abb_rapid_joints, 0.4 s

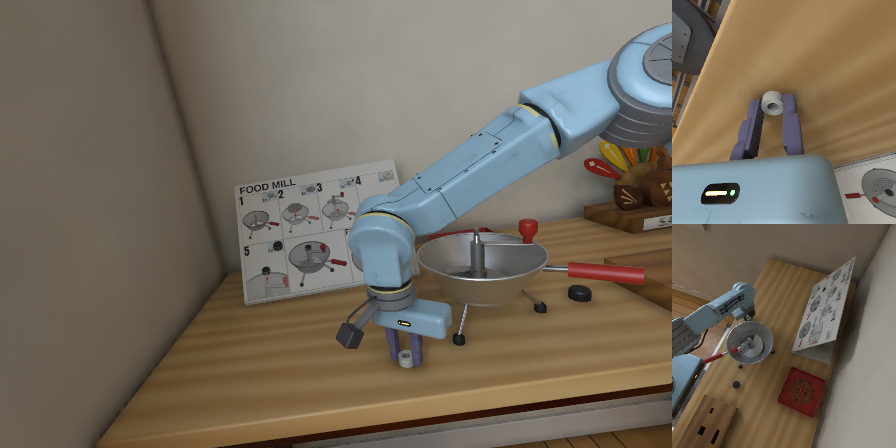R joints -31 46 45 87 -55 73 98, 363 482 16, 0 0 -100, 57 83 0, 23. Torso joints 416. Camera -30 531 338, 96 3 -26, -2 -99 -17
MoveAbsJ [-31.3,45.8,45.0,86.7,-55.5,73.2,98.4], vmax, fine, tool0;
g_MoveTo 22.9;
Set_torso [416.1];

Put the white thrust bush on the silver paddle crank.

MoveAbsJ [-31.3,45.3,45.1,86.4,-55.2,74.0,97.8], vmax, fine, tool0;
g_MoveTo 14.4;
